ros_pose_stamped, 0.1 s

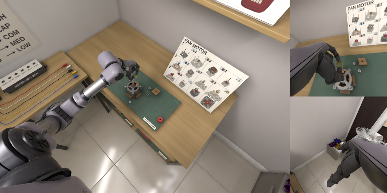R 403 -362 247, 31 14 -94, 39 -92 -1, 96, tips 15 -12 123, 26 105 124, 5 106 125, -16 106 122, -40 102 103. L 503 402 187, 5 -32 -95, -93 -36 7, 9, tips 15 -27 108, 22 -60 111, 5 -44 65, -12 -42 58, -28 -40 53. Base. Head 43 63. Camera 206 43 833, 33 31 -89, 68 -73 0
right_pose: {position: {x: 0.4027, y: -0.3624, z: 0.2467}, orientation: {x: -0.966, y: -0.193, z: -0.169, w: 0.037}}
right_gripper: {position: 0.0960}
right_thumb: {thumb_x: 0.0150, thumb_y: -0.0120, thumb_z: 0.1231}
right_index: {index_x: 0.0259, index_y: 0.1054, index_z: 0.1244}
right_middle: {middle_x: 0.0050, middle_y: 0.1062, middle_z: 0.1253}
right_ring: {ring_x: -0.0161, ring_y: 0.1062, ring_z: 0.1217}
right_little: {little_x: -0.0397, little_y: 0.1020, little_z: 0.1032}
left_pose: {position: {x: 0.5030, y: 0.4021, z: 0.1873}, orientation: {x: 0.817, y: -0.553, z: 0.112, w: 0.121}}
left_gripper: {position: 0.0095}
left_thumb: {thumb_x: 0.0154, thumb_y: -0.0275, thumb_z: 0.1085}
left_index: {index_x: 0.0220, index_y: -0.0598, index_z: 0.1105}
left_middle: {middle_x: 0.0050, middle_y: -0.0440, middle_z: 0.0653}
left_ring: {ring_x: -0.0117, ring_y: -0.0420, ring_z: 0.0576}
left_little: {little_x: -0.0276, little_y: -0.0398, little_z: 0.0526}
base: {forward: 0.0000, left: 0.0000, turn_left: 0.000}
head: {pan: 0.754, tilt: 1.101}

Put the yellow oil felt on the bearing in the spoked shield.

right_pose: {position: {x: 0.4026, y: -0.3621, z: 0.2465}, orientation: {x: -0.966, y: -0.193, z: -0.168, w: 0.035}}
left_pose: {position: {x: 0.4845, y: 0.4231, z: 0.1873}, orientation: {x: 0.819, y: -0.549, z: 0.111, w: 0.125}}
left_gripper: {position: 0.0000}
left_thumb: {thumb_x: 0.0165, thumb_y: -0.0306, thumb_z: 0.1072}
left_index: {index_x: 0.0220, index_y: -0.0559, index_z: 0.1088}
left_middle: {middle_x: 0.0050, middle_y: -0.0440, middle_z: 0.0673}
left_ring: {ring_x: -0.0116, ring_y: -0.0410, ring_z: 0.0596}
left_little: {little_x: -0.0276, little_y: -0.0388, little_z: 0.0536}
